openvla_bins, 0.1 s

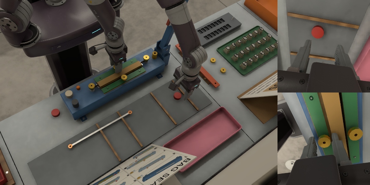R -96 -111 1097, -5 51 86, 49 76 -42, 34. L 175 -5 1054, -5 51 86, 56 73 -40, 52. Base. Camera 973, 5 -51 -86

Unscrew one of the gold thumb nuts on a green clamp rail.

128 128 128 125 151 166 93 128 128 128 128 128 128 140 128 128 128
